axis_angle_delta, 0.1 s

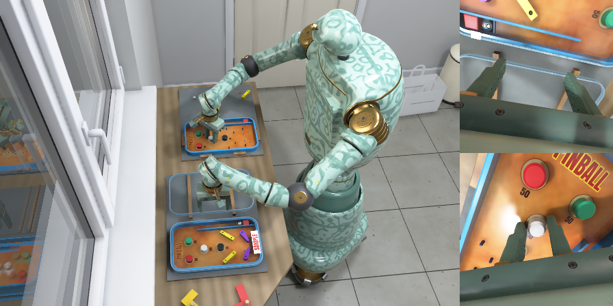R 510 -174 28, 0 1 -100, 61 -79 0, 31. L 579 217 90, -1 0 -100, 99 -14 -1, 84. Base. Camera 736 1130 1425, -15 -64 -75, -97 23 0

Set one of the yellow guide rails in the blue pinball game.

right position: 0.0 0.0 0.8; rotation: 0.12 0.99 -0.05 0.2; gripper: 3.8
left position: 0.0 0.0 0.0
base: 0.0 0.0 0.0
